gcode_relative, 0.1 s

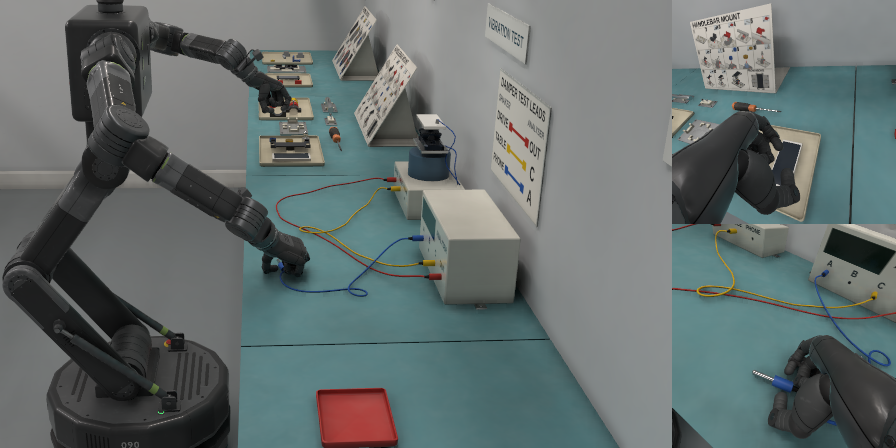R 402 -460 -4, -9 37 -92, 97 23 0, 14, tips 17 26 106, 18 67 108, 6 44 74, -10 41 66, -21 39 60. L 419 304 162, 22 -30 -93, -80 -60 0, 14, tips 17 -26 106, 17 -68 108, 6 -43 74, -10 -40 66, -21 -39 59. Base. Camera 324 -2223 823, 10 92 -37, 99 -10 2

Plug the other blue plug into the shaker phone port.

T1 G91 G1 X0.0 Y0.0 Z0.0 A0.0 B0.0 C0.0 S11.4
T1 M100 (thumb) 0.3 3.3 -0.2
T1 M100 (index) -0.1 -3.3 0.3
T2 G91 G1 X0.0 Y0.0 Z0.0 A0.0 B0.0 C0.0 S14.6
